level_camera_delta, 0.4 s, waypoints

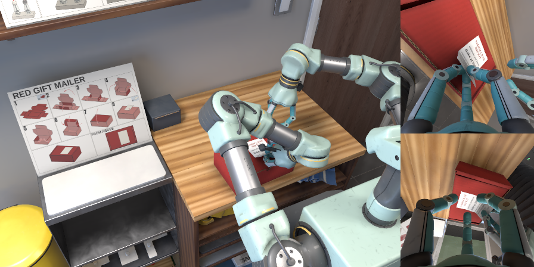R 241 826 916, -19 98 -10, 23 -6 -97, 42, tips 0 -29 147, 25 15 147, -25 15 147. L 219 874 814, -33 71 62, -33 -71 62, 0, tips 0 7 146, 6 -4 146, -5 -5 145. Base. Camera 981, -1 69 72, 100 1 0

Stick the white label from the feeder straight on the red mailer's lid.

R445525476514475482499t500499499i500500500m500500500 L498506501500498500508t500485491i482511487m515511489 B500499500
